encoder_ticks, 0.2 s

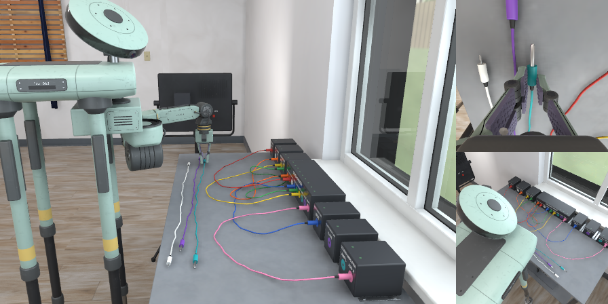R joints -102 94 88 86 -94 -93 -63, 524 491 33, 0 0 -100, 98 -19 0, 13. Torso joints 591. Base. Camera 203 -1256 597, 23 93 -29, 97 -24 0
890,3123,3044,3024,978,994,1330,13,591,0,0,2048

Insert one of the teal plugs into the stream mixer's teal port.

902,3145,3013,3031,957,962,1341,0,591,0,0,2048
